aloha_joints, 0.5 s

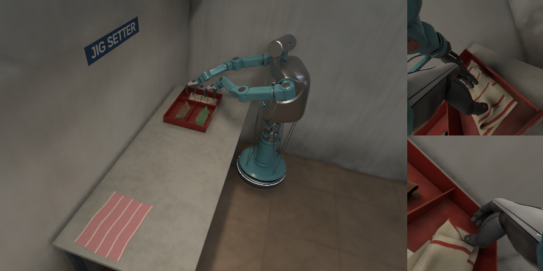R joints 80 17 -89 45 41 -50 66, 721 -213 45, 10 -3 -99, 95 -29 10, 36, tips 15 22 125, 21 73 125, 4 72 126. L joints 75 -15 -87 53 35 -59 57, 552 -166 50, 3 0 -100, -92 39 -3, 52, tips 15 -13 124, 21 -80 125, 4 -80 125. Torso joints 296. Base. Camera 643 1757 1292, -3 -75 -66, -100 -2 6
[1.301, -0.257, -1.518, 0.929, 0.605, -1.032, 0.986, 0.54, 0.015, -0.013, 0.124, 0.021, -0.080, 0.125, 0.004, -0.080, 0.125, 1.396, 0.292, -1.555, 0.793, 0.707, -0.873, 1.152, 0.37, 0.015, 0.022, 0.125, 0.021, 0.073, 0.125, 0.004, 0.072, 0.126, 0.296, 0.000, 0.000, 0.000]

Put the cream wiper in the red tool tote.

[1.288, -0.267, -1.511, 0.859, 0.624, -0.986, 0.941, 0.54, 0.015, -0.014, 0.124, 0.021, -0.080, 0.125, 0.004, -0.080, 0.125, 1.400, 0.317, -1.559, 0.928, 0.646, -0.954, 1.250, 0.43, 0.015, 0.018, 0.124, 0.021, 0.075, 0.125, 0.004, 0.074, 0.126, 0.296, 0.000, 0.000, 0.000]
